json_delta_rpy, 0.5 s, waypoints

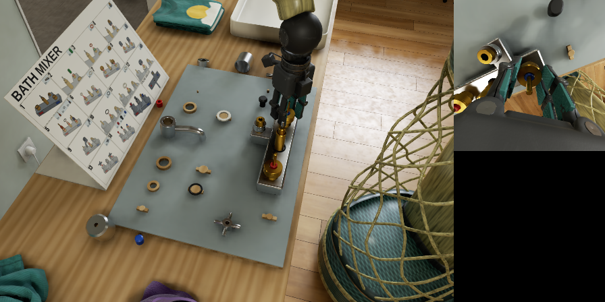R 497 -167 87, 0 0 -100, -96 -28 0, 39. Camera 845 462 797, -18 -60 -78, -96 29 0

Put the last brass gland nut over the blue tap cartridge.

{"arm": {"position": {"x": -1.2, "y": -0.4, "z": -1.2}, "grip": 0.45}}
